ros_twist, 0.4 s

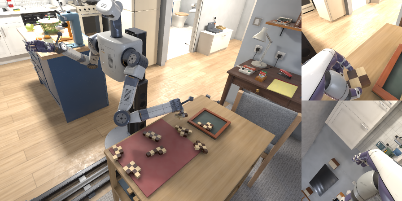R 434 -286 463, 45 88 15, 80 -47 37, 96, tips 15 -12 123, 21 106 124, 4 106 125, -13 107 122, -28 104 102. L -133 467 79, -41 25 -88, 54 84 -1, 26, tips 15 -18 124, 15 -72 125, 6 -45 63, -10 -43 56, -22 -42 51. Base. Camera 720 955 883, -59 -55 -60, -71 71 5

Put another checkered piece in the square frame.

right_twist: {linear: {x: 0.000, y: 0.000, z: 0.000}, angular: {x: 0.00, y: 0.00, z: 0.00}}
right_gripper: {position: 0.096}
right_thumb: {thumb_x: 0.000, thumb_y: 0.000, thumb_z: 0.000}
right_index: {index_x: 0.000, index_y: 0.000, index_z: 0.000}
right_middle: {middle_x: 0.000, middle_y: 0.000, middle_z: 0.000}
right_ring: {ring_x: 0.000, ring_y: 0.000, ring_z: 0.000}
right_little: {little_x: 0.000, little_y: 0.000, little_z: 0.000}
left_twist: {linear: {x: -0.093, y: 0.100, z: 0.004}, angular: {x: 0.05, y: 0.03, z: -0.72}}
left_gripper: {position: 0.011}
left_thumb: {thumb_x: -0.001, thumb_y: 0.021, thumb_z: 0.004}
left_index: {index_x: -0.003, index_y: -0.019, index_z: 0.006}
left_middle: {middle_x: 0.000, middle_y: 0.000, middle_z: 0.000}
left_ring: {ring_x: 0.000, ring_y: -0.002, ring_z: -0.001}
left_little: {little_x: 0.000, little_y: 0.000, little_z: 0.000}
cmd_vel: {linear: {x: 0.000, y: 0.000}, angular: {z: 0.000}}
